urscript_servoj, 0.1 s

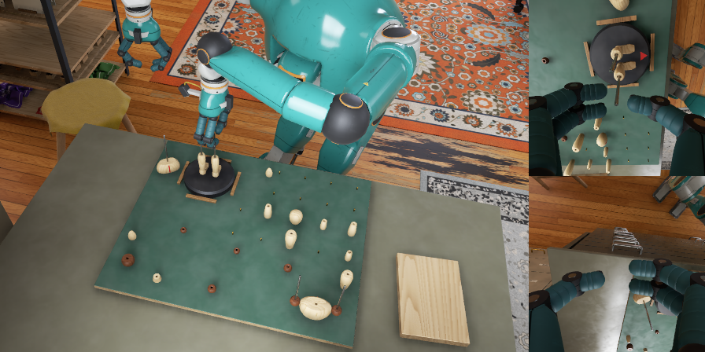R joints 117 91 -76 122 108 -90 -72, 422 -269 192, 0 0 -100, -64 76 0, 24, tips 0 -21 130, 12 20 130, -12 20 131. L joints 118 45 -71 104 -84 95 -73, 458 20 165, 5 2 -100, -94 -35 -6, 20, tips 0 19 129, 12 -18 131, -12 -18 131. Torso joints 388. Base. Camera 1025 646 990, -51 -42 -75, -68 73 5
servoj([2.0369, 1.5909, -1.3187, 2.1322, 1.8817, -1.5776, -1.2622]) # right
rq_move(207) # right
set_thumb([0.000, -0.021, 0.130]) # right
set_index([0.012, 0.020, 0.130]) # right
set_middle([-0.012, 0.020, 0.131]) # right
servoj([2.0508, 0.7791, -1.2325, 1.8238, -1.4718, 1.6559, -1.2818]) # left
rq_move(214) # left
set_thumb([0.000, 0.019, 0.129]) # left
set_index([0.012, -0.018, 0.131]) # left
set_middle([-0.012, -0.018, 0.131]) # left
set_torso([0.388])
set_base([0.000, 0.000, 0.0000])

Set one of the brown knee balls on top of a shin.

servoj([2.0366, 1.5893, -1.3190, 2.1317, 1.8811, -1.5775, -1.2613]) # right
rq_move(206) # right
set_thumb([0.000, -0.022, 0.130]) # right
servoj([2.0912, 0.8179, -1.2067, 1.7736, -1.4221, 1.6971, -1.2652]) # left
rq_move(213) # left
set_thumb([0.000, 0.020, 0.130]) # left
